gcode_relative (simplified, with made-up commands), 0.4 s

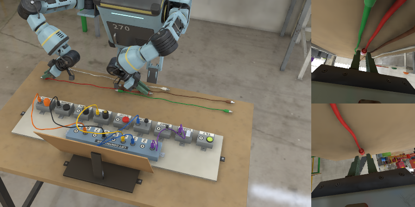R 421 -374 32, 6 -76 -65, 100 9 -1, 21. L 377 167 22, -6 77 -64, -100 -7 0, 17. Base. Camera 1641 486 1234, -69 -15 -71, -25 97 4

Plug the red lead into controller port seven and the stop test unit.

T1 G91 G1 X-0.1 Y-0.1 Z-14.7
T2 G91 G1 X-1.2 Y-0.2 Z-6.3 A0.3 B-0.1 C0.0 S17.5
